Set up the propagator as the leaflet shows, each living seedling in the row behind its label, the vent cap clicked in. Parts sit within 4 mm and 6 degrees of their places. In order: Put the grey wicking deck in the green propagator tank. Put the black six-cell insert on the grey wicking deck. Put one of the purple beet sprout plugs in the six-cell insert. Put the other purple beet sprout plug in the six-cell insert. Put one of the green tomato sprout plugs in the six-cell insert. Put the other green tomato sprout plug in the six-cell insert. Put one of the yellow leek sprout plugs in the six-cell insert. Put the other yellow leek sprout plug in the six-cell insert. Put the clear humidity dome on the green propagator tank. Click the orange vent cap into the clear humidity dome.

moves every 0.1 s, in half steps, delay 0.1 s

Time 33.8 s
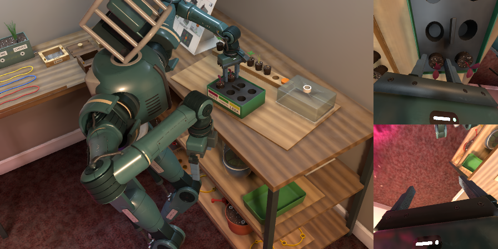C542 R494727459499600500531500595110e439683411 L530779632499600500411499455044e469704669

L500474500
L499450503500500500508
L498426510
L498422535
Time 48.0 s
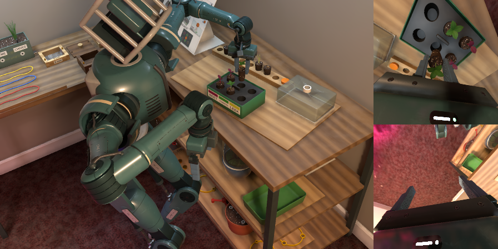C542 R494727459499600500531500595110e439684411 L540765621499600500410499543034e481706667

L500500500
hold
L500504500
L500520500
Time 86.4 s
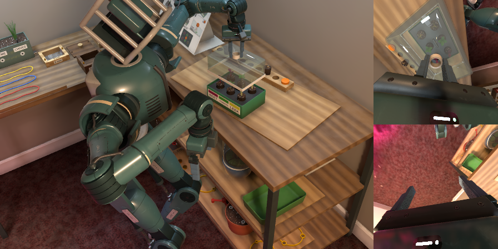C542 R494727459499600500531500595110e439684411 L534739614500600501400500505031e485706666

L499502498
L499516498
L499534498
L499548498
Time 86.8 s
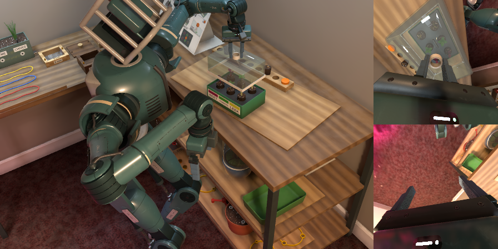C542 R494727459499600500531500595110e439684411 L534740614500600501400500505031e485706666

L499554498499502498500
L500554500501502497497
L500548500500500500497
L500536500500500500497
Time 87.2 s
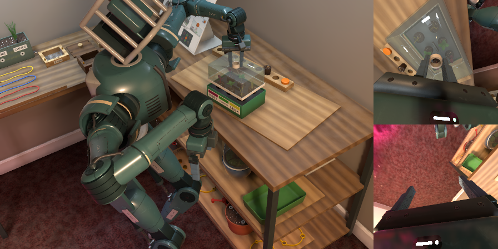C542 R494727459499600500531500595110e439684411 L534751614500600501400500506031e482706667

L500524500
L500516500
L500514500
hold
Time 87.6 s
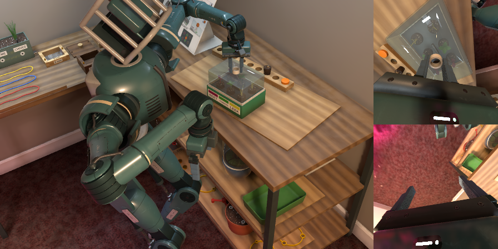C542 R494727459499600500531500595110e439684411 L534757614501600501400500506031e481706667

hold
L500502500
hold
L500502500500500500515
hold
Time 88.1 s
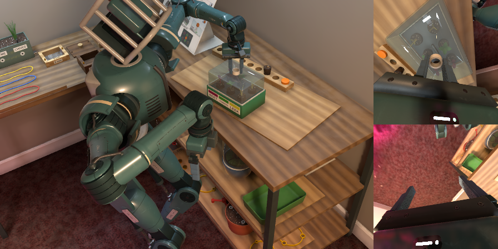C542 R494727459499600500531500595110e439684411 L534758614500600501400500506031e481706667

hold
hold
L500496500
L500482500
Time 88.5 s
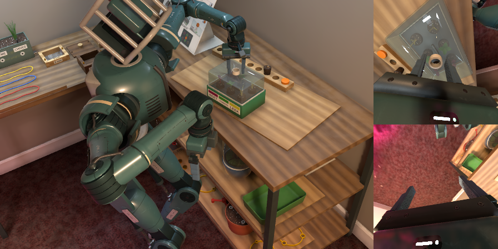C542 R494727459499600500531500595110e439684411 L534758614500600501400500506046e481706667

L507466501500500500504
L535458511
L567462522
L592488531
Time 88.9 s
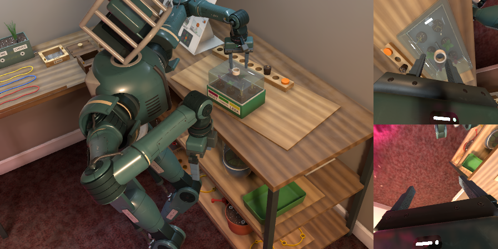C542 R494727459499600500531500595110e439684411 L538751616501600501400501505050e483706667

L606518536500498500500
L609540538500498500500
L611548538e561510471
L609554537e561508466
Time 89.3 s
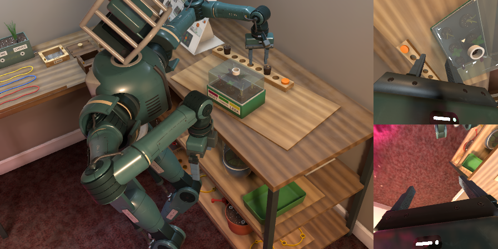C542 R494727459499600500531500595110e439684411 L560755623499600500400499505050e495709662

L606558536e563510461
L600562534499500498500
L594558531
L574546525
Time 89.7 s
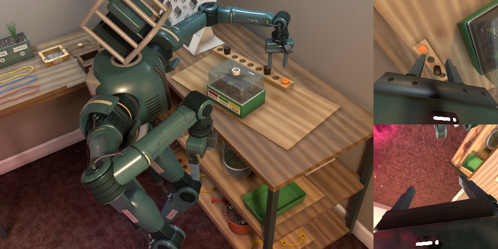C542 R494727459499600500531500595110e439684411 L581767631499600499400499504050e508711654

L549534517
L525518510
hold
L501500502
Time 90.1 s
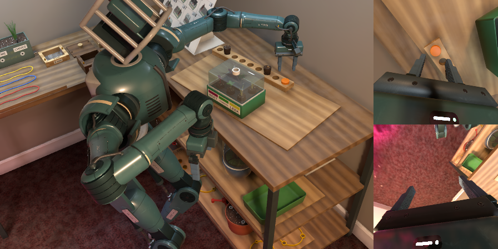C542 R494727459499600500531500595110e439684411 L590773634499600499400499505050e517714646

hold
L500504500
L500524500
L499546498502500499493
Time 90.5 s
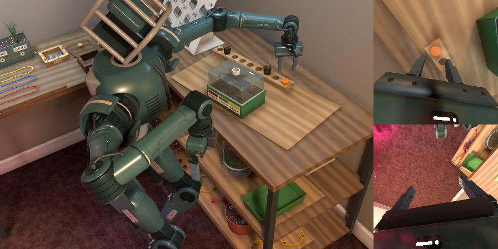C542 R494727459499600500531500595110e439684411 L590774634500600500400500505050e516714646

L499562498
L500564500
L500552500
L500532500
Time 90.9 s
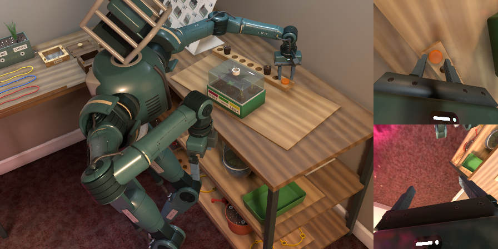C542 R494727459499600500531500595110e439684411 L590786634500600501400500505043e517718645

L500514500
hold
hold
L500500500500500500491
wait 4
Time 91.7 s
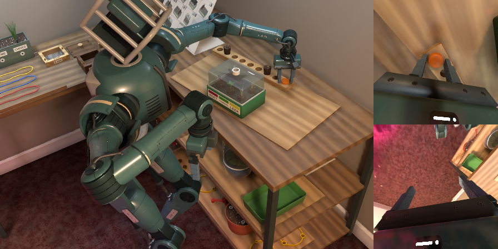C542 R494727459499600500531500595110e439684411 L590789634500600501400500505043e517719645

hold
L500500500500500500491
hold
hold
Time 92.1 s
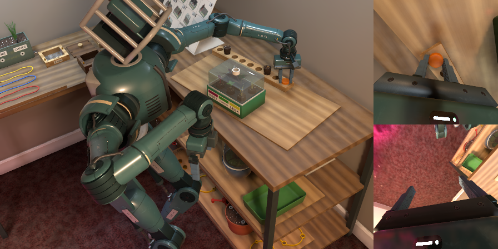C542 R494727459499600500531500595110e439684411 L590789634500600501400500505034e517719645

L500500500500500500491
hold
hold
L500482500
L497460499
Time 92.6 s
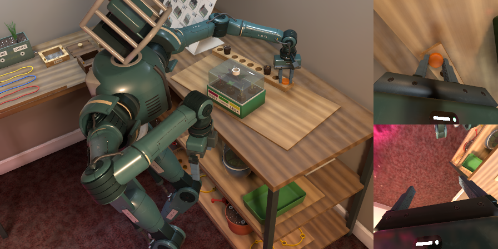C542 R494727459499600500531500595110e439684411 L590789634500600501400500505034e517719645

L487434496
L472418489
L449414483
L430420477
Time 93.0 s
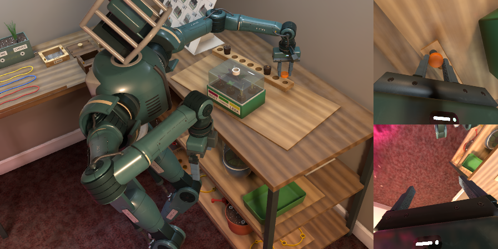C542 R494727459499600500531500595110e439684411 L587777633501600501400501505034e514715649

L418430475
L411436471
L408442469
L405446468
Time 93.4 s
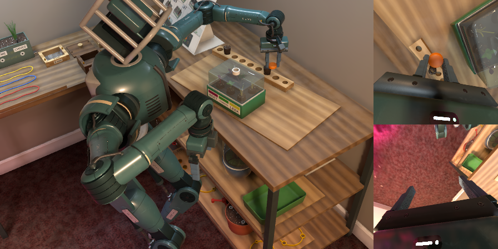C542 R494727459499600500531500595110e439684411 L571762628501600501400501505034e502710658

L402452467
L402456467
L402458467
L405462468500500504500
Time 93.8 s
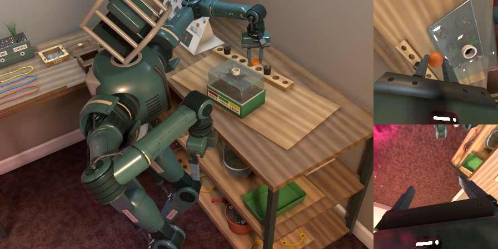C542 R494727459499600500531500595110e439684411 L551751620501600501400501505034e491707664

L421470473
L443480480
L469490489
hold
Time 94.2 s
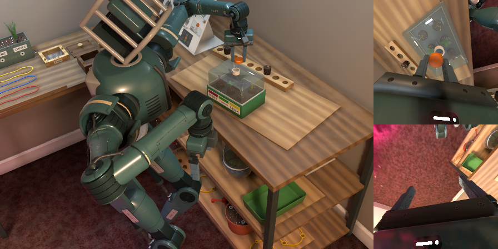C542 R494727459499600500531500595110e439684411 L535744615500600501400500504034e484706666

hold
hold
L500518500502502499500
L502534499501502497500
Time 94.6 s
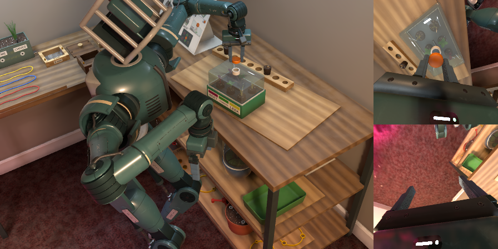C542 R494727459499600500531500595110e439684411 L534744614499600501400499504034e484706666

L500540500
L500536500
L499526498
L500518500e501506502
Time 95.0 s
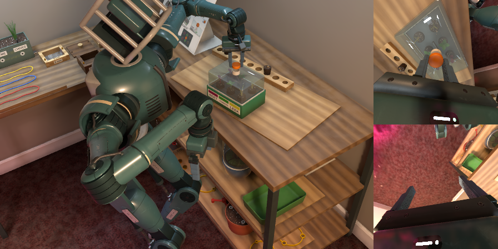C542 R494727459499600500531500595110e439684411 L534751614500600501400500505034e482706667

L500514500e501506502
L500512500e500504500
L500510500
L500514500
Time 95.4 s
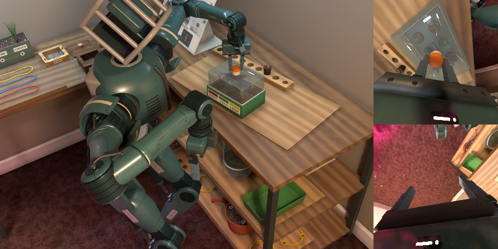C542 R494727459499600500531500595110e439684411 L534754614501600501400501505034e482707667

L500518500
L500520500
L500522500
hold
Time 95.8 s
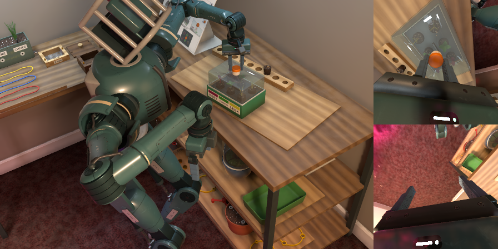C542 R494727459499600500531500595110e439684411 L534754614501600501400501505034e482707667

hold
L500510500
L500502500
L500500500
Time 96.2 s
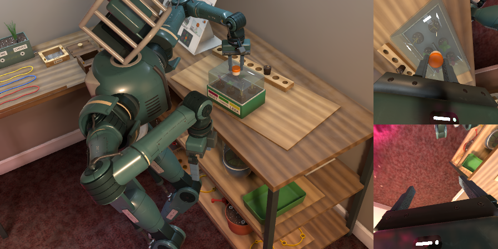C542 R494727459499600500531500595110e439684411 L534754614501600501400501505034e482707667

L500500500500500500519
hold
hold
hold
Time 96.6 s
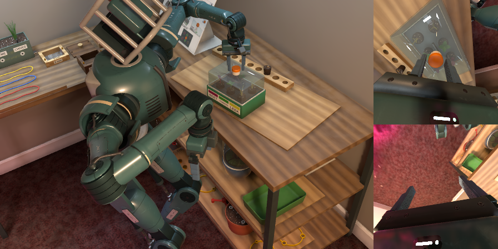C542 R494727459499600500531500595110e439684411 L534754614501600501400500505050e482707667

L500496500
L500482500
L499464498500500500527
L487440488
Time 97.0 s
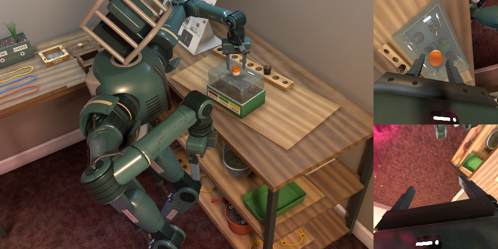C542 R494727459499600500531500595110e439684411 L534752614501600501400500505053e482707667

L472422476
L456420462
L448432455
L454452458
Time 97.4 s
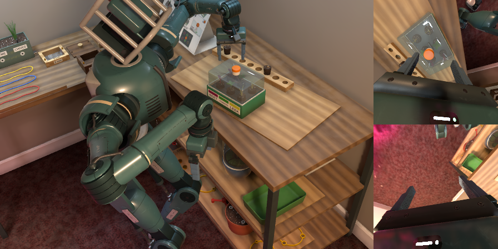C542 R494727459499600500531500595110e439684411 L527736608501600501400501505080e485707666

L464470469
L480486483
hold
hold
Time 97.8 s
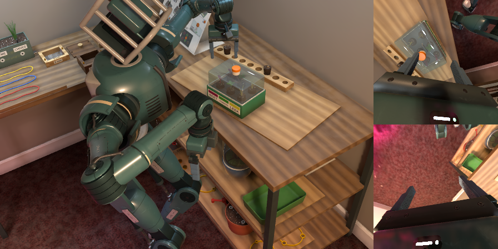C542 R494727459499600500531500595110e439684411 L521731602501600501400501505080e491706664

L500500500
hold
hold
hold
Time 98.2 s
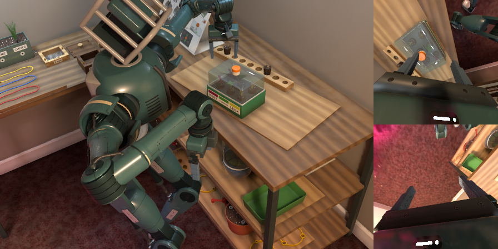C542 R494727459499600500531500595110e439684411 L521731602500600501400500505080e491706664

hold
hold
hold
hold
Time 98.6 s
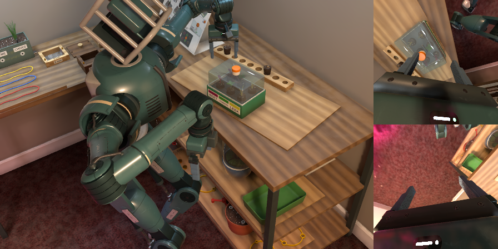C542 R494727459499600500531500595110e439684411 L521731602500600501400500505080e491706664

hold
hold
hold
hold
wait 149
done
